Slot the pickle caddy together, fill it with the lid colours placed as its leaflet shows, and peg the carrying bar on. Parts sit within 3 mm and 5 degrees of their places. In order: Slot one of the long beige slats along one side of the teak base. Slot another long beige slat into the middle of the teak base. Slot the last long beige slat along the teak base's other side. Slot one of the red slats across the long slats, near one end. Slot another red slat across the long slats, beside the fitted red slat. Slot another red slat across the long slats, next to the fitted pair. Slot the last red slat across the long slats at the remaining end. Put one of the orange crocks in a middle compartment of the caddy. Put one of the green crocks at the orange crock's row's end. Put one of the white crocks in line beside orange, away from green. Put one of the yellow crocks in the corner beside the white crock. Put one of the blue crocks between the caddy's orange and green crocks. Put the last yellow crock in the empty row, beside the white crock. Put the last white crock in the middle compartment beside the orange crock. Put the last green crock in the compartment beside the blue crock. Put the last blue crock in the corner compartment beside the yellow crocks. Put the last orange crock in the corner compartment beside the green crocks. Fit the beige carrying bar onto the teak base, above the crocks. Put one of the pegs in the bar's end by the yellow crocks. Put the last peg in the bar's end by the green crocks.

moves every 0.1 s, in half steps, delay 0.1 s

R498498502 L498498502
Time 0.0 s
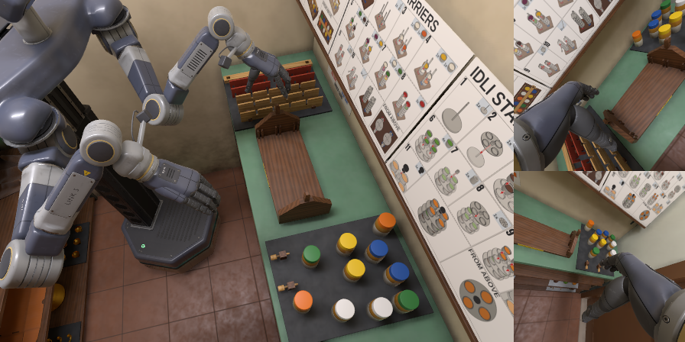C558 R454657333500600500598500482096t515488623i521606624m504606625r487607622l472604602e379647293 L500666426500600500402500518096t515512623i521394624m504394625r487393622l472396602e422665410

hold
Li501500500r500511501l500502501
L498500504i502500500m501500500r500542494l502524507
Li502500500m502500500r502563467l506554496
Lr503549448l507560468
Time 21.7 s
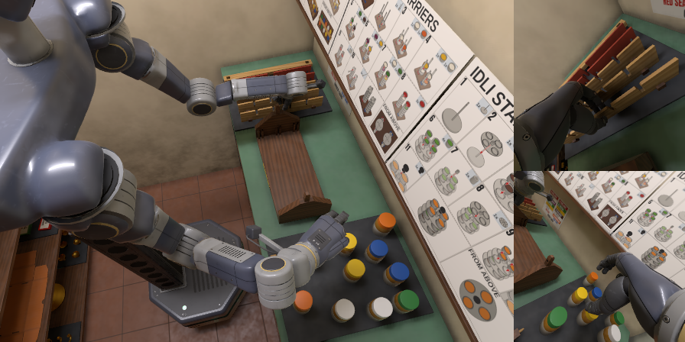C558 R532674313527593526568463564071t515504625i523590626m506590625r490540566l479539560e447680310 L515722462490599498522500402007t515465624i523442625m506443625r490460566l479461560e448669424

Lt500501500i500505500m500501500
Lt500497499i500501500m500502499r500500499
Lt501490497i499503498m500504497r500500497l500500498
L498496500t501485495i499505497m500506497
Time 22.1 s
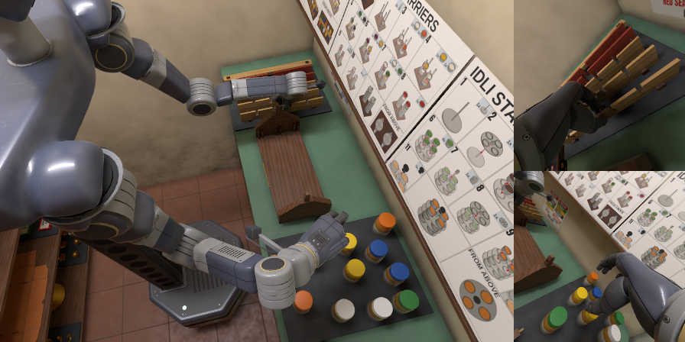C558 R532674313527593526568463564071t515504625i523590626m506590625r490540566l479539560e447680310 L515722462490599498522500402004t515465625i524446626m506446626r490460566l479461560e448669424

L498472500t501485495i499506497m500506497r500500497l500500497e500498510
L496442500m499507497r500500497e500498512
L494418496500504498500r500500497l501500498e498498508
L488406492498508498500r500500497l501499498
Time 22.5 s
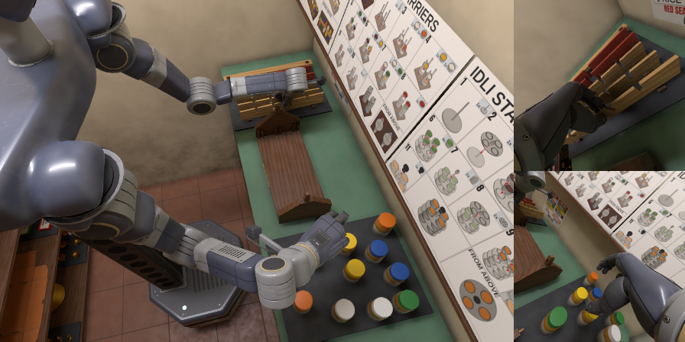C558 R532674313527593526568463564071t515504625i523590626m506590625r490540566l479539560e447680310 L515716462490599498522500402001t515462624i524446625m506446625r490460563l479461556e448669426

L479402483492516496500r500500497l500499498
L471406473488526492500
L469418465488532492500r500499497l500500498
L476430459490534494500
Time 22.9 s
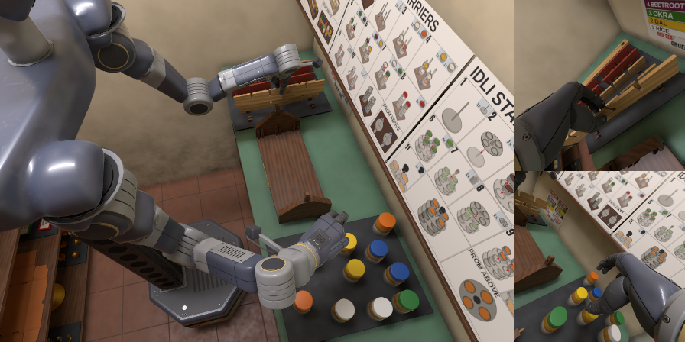C558 R532674313527593526568463564071t515504625i523590626m506590625r490540566l479539560e447680310 L512695458494600494509494401001t515462624i524446625m506446626r490460559l479460554e444671426

L488442453492534496500l500499498
L498454448496534496500
L506466440498536496500r499499499l500499499
L512474438500536498500
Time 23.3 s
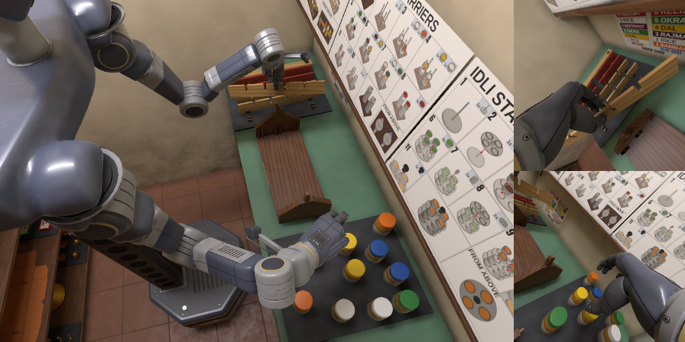C558 R532674313527593526568463564071t515504625i523590626m506590625r490540566l479539560e447680310 L509682448496599490482489402001t515462624i524446625m506446626r491459557l479459552e441672425

L519482435502536500500
L523488433504536500500t502487495r500498499
L527494431506536498500
L529496431506536498500e512494496
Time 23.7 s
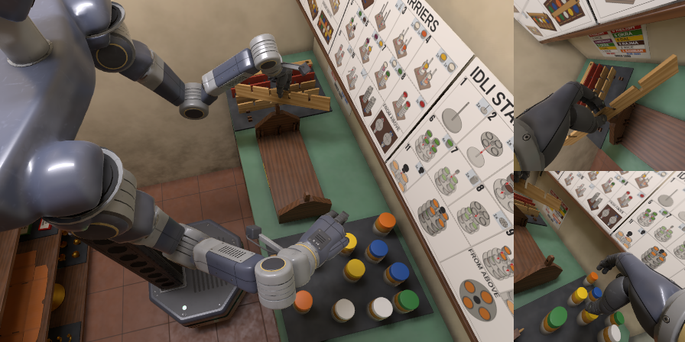C558 R532674313527593526568463564071t515504625i523590626m506590625r490540566l479539560e447680310 L513678434494600493456491411001t515462624i524446625m506446626r490458556l478459551e442672423

L529496431506536500500
L529496433506534500500
L529496431506534498500
L527496431506536498500
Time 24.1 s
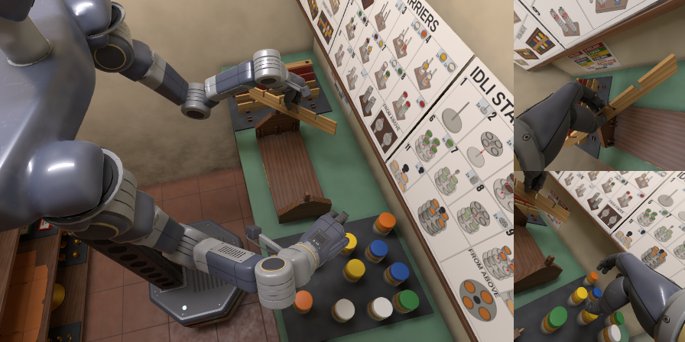C558 R532674313527593526568463564071t515504625i523590626m506590625r490540566l479539560e447680310 L520678419493600500433496425001t515462624i524446625m506446626r490457556l478458551e446671422

L527496431504536498500i498507497
L529498433504536500500
L529508435506534500500
L528520443506530498500
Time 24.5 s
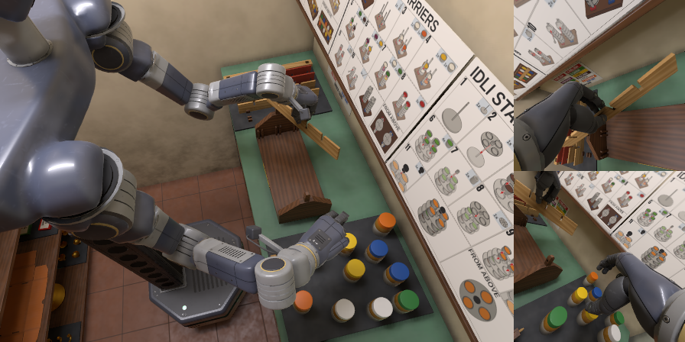C558 R532674313527593526568463564071t515504625i523590626m506590625r490540566l479539560e447680310 L526677403494600506416498446001t515462624i524446625m506446625r490457556l478458551e450669419

L523544463502522498500
L519560483500512498500
L512560496
L508548502
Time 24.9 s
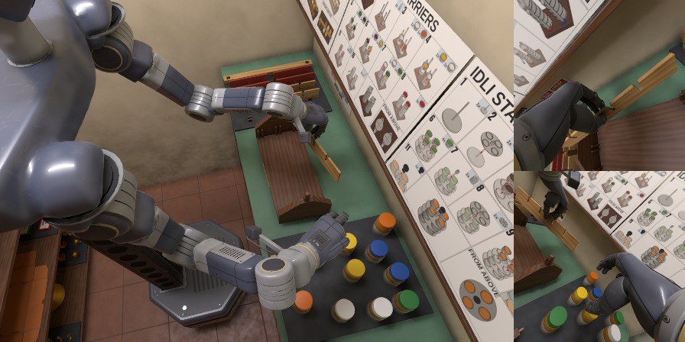C558 R532674313527593526568463564071t515504625i523590626m506590625r490540566l479539560e447680310 L532686394496599510408500461001t515462624i524446625m506446625r490457556l478459551e450669417

L504528502500500500500
L500508502
hold
hold
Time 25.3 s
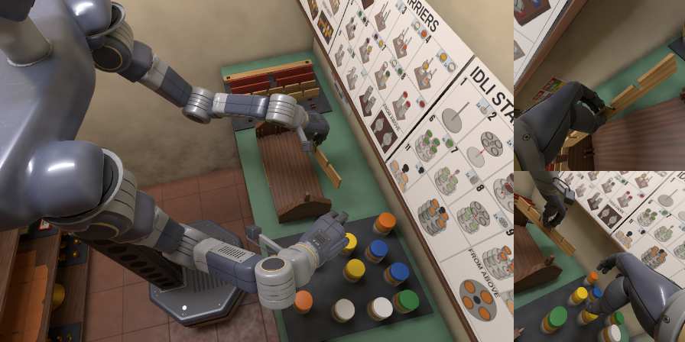C558 R532674313527593526568463564071t515504625i523590626m506590625r490540566l479539560e447680310 L534693395496599510408500462001t515462624i524446625m506446625r490457556l478459551e448670417

hold
hold
L496498502
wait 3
L500512502504502500500e502498506
L504526504508504498500
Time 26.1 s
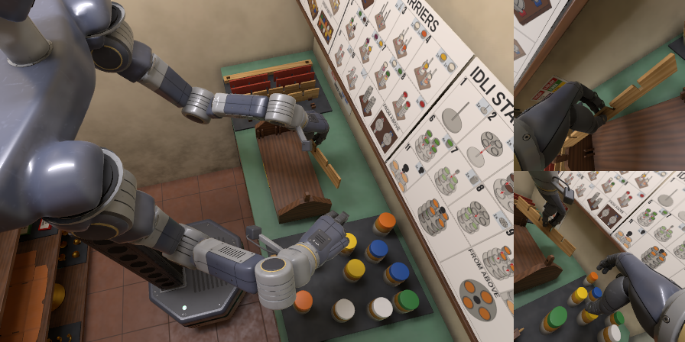C558 R532674313527593526568463564071t515504625i523590626m506590625r490540566l479539560e447680310 L534693395496599510408500462001t515462624i524446625m506446625r490457556l478459551e448670417

L502536504506504498500
L498540500
L496536500500506500500
L498528500500512500500
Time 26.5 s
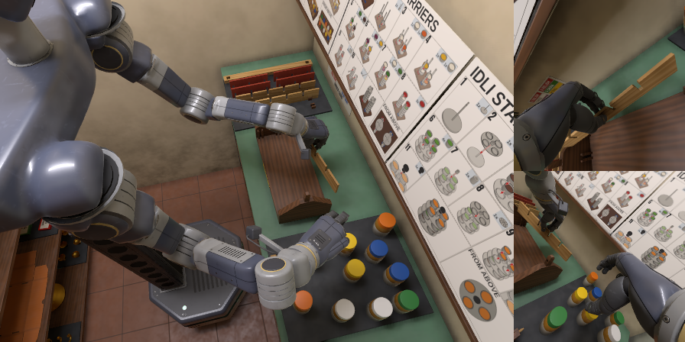C558 R532674313527593526568463564071t515504625i523590626m506590625r490540566l479539560e447680310 L535701395497599514407502464001t515462624i524446625m506446625r490457556l478459551e446671418

L496520502500518500500
L496514500500522500500
L496510500500518498500
L496508500500514498500
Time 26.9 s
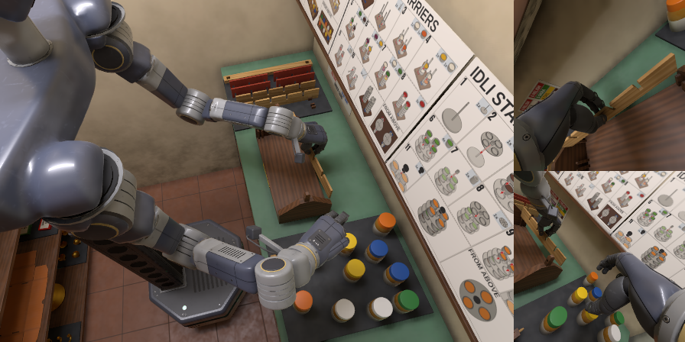C558 R532674313527593526568463564071t515504625i523590626m506590625r490540566l479539560e447680310 L535706395498599515403502476001t515462624i524446625m506446625r490457556l478459551e442673419

hold
hold
hold
L498500500
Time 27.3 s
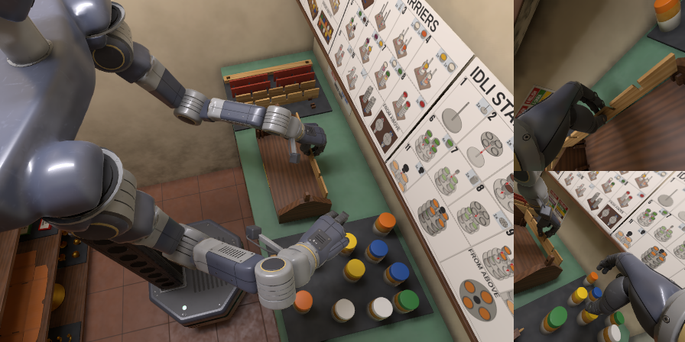C558 R532674313527593526568463564071t515504625i523590626m506590625r490540566l479539560e447680310 L534707395500599515402503482001t515462624i524446625m506446625r490457556l478459551e440674419

L498504500500500502500t501487496m500508496
L496508500
L498508502
L498510502
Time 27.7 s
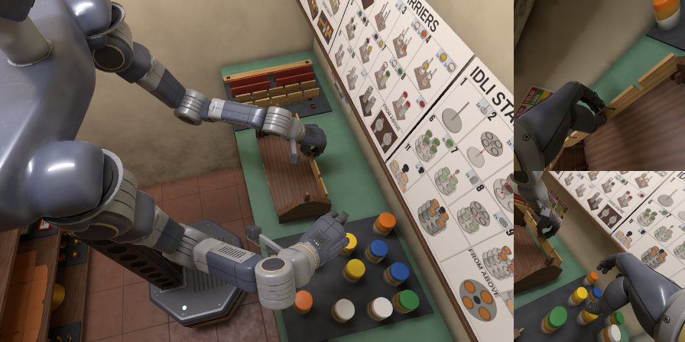C558 R532674313527593526568463564071t515504625i523590626m506590625r490540566l479539560e447680310 L534709395499599515402502482001t515462624i524446625m506446625r490457556l478459551e440674419

L498510500
L496508500
L496508500
L498510500
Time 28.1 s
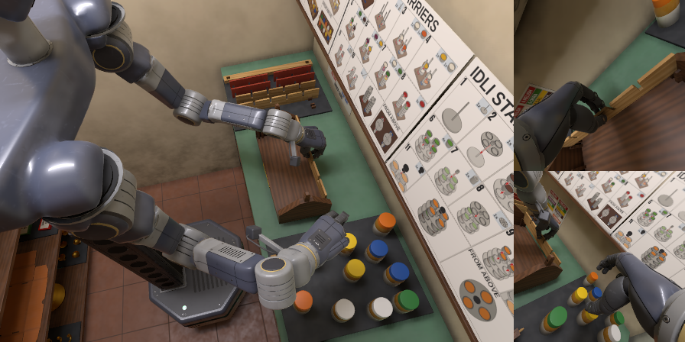C558 R532674313527593526568463564071t515504625i523590626m506590625r490540566l479539560e447680310 L534711395499599515402502482001t515462624i524446625m506446625r490457556l478459551e440674419

L498510500
L498508502
L498508502
L498510500
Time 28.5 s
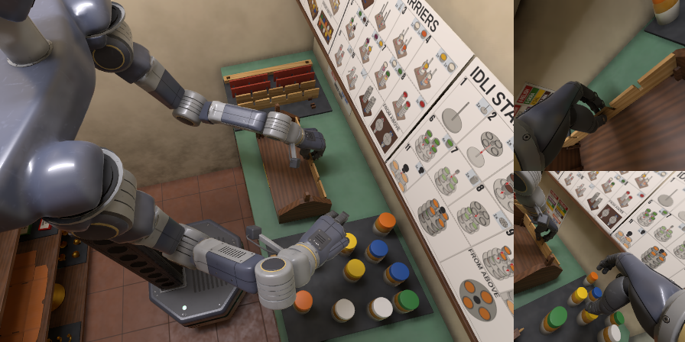C558 R532674313527593526568463564071t515504625i523590626m506590625r490540566l479539560e447680310 L534713395499599515402502482001t515462624i524446625m506446625r490457556l478459551e439675419

L498510500
L498508500
L498508502
L498510502
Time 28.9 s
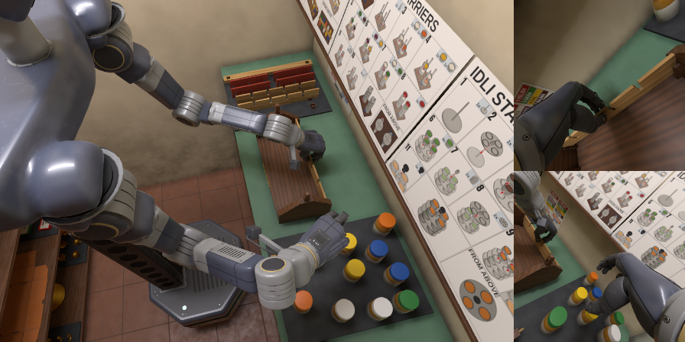C558 R532674313527593526568463564071t515504625i523590626m506590625r490540566l479539560e447680310 L534716395499599515402502482001t515462624i524446625m506446625r490457556l478459551e439675419

L498510502
L496508500
L496508500
L498510500
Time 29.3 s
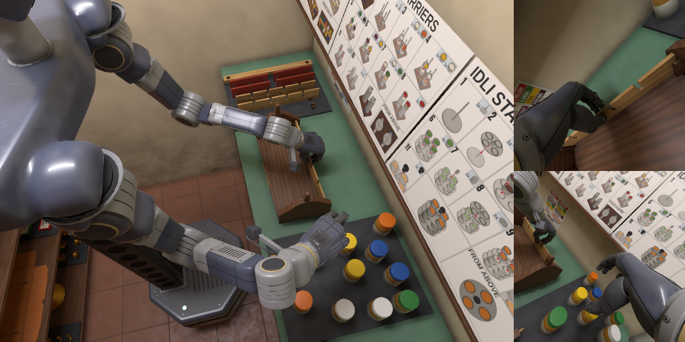C558 R532674313527593526568463564071t515504625i523590626m506590625r490540566l479539560e447680310 L534718395499599515402502482001t515462624i524446625m506446625r490457556l478459551e438675418

L498510500
L498506500
hold
L496502500
hold
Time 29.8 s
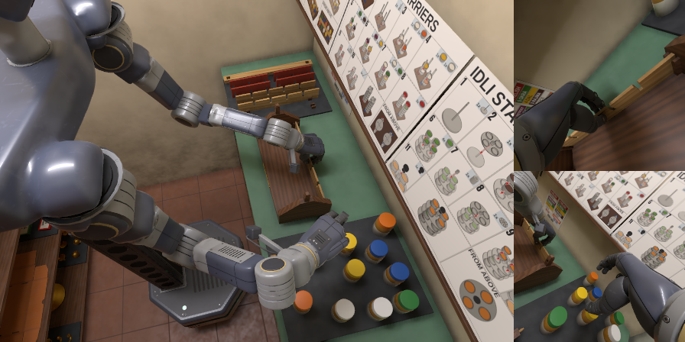C558 R532674313527593526568463564071t515504625i523590626m506590625r490540566l479539560e447680310 L534720395499599515402502482001t515462624i524446625m506446625r490457556l478459551e438675418

hold
Lt500493498i499503499m500504498
Lt500499500i500500501m500501500
Lt500501500i500498500m500498500
Lt500503500i500497500m500497500
Lt500504499i500496499m500496499
Lt500505500i500495500m500493500r500501502l500501502
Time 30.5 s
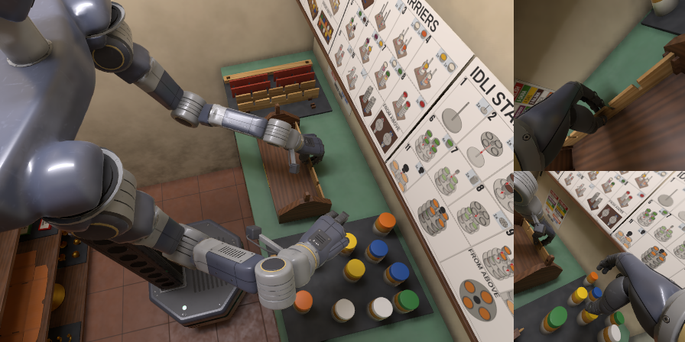C558 R532674313527593526568463564071t515504625i523590626m506590625r490540566l479539560e447680310 L534720395499599515402502482006t515465624i524443625m506443626r490457556l478459551e438675418

Lt500503500i500496500r500504504l500501504
Lm500497500r500501505l500501503
L498482502498494498500i500499500r500501503l501501505
L498454502496482496500i500499500r500499504
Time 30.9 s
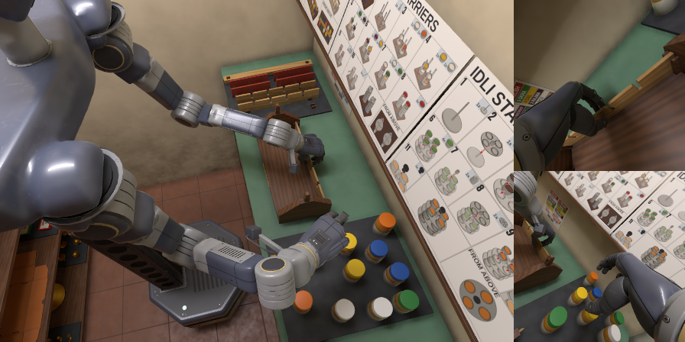C558 R532674313527593526568463564071t515504625i523590626m506590625r490540566l479539560e447680310 L534720395499599515402502482015t515468624i524439625m506438625r490459560l478460555e438675418

L498430504496472494500l501501504
L498418506494468494500r500500503l500500502
L493418516492466494500t500502500i500498500m500498500l500500501e526488503
L489428530490464494500r500500502
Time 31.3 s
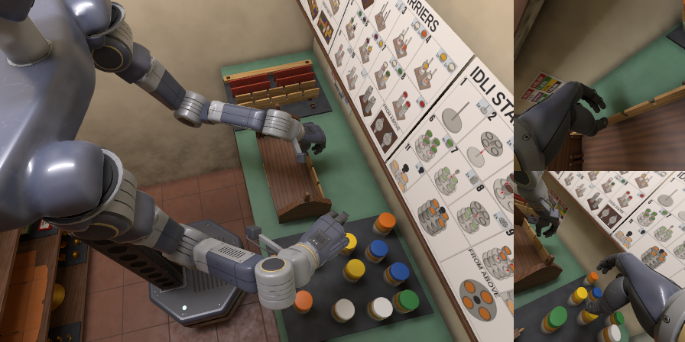C558 R532674313527593526568463564071t515504625i523590626m506590625r490540566l479539560e447680310 L534705396501599510408505461016t515468624i524438625m506438625r490459564l479461559e440674417

L484444545488464496500r500501501
L480456559486466495500r500501501
L477466569486466495500
L475472573484466497500
